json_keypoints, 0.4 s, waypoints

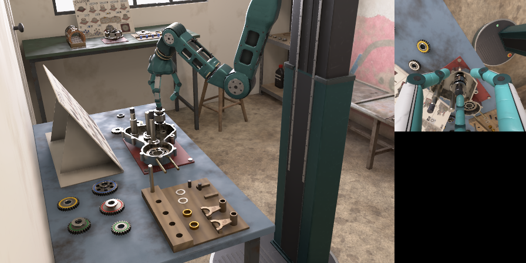R 337 -266 940, 2 2 -100, -42 91 1, 62, tips 0 -32 152, 28 16 152, -46 27 155. Base. Camera 732 1048 1451, -33 -84 -43, -92 38 -3
{"arm": {"points": [334.5, -269.2, 1060.3, 354.4, -303.7, 939.9, 320.1, -229.1, 940.8], "thumb": [0.0, -32.2, 152.1], "index": [27.8, 16.0, 152.4], "middle": [-46.5, 26.8, 155.2]}, "base": [0.0, 0.0, 0.000]}

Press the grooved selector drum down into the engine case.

{"arm": {"points": [330.6, -275.9, 1056.6, 344.6, -307.0, 936.7, 317.0, -245.1, 936.5], "thumb": [0.0, -32.3, 152.1], "index": [27.8, 16.3, 152.4], "middle": [3.6, -1.6, 134.3]}, "base": [0.2, 0.0, -0.016]}
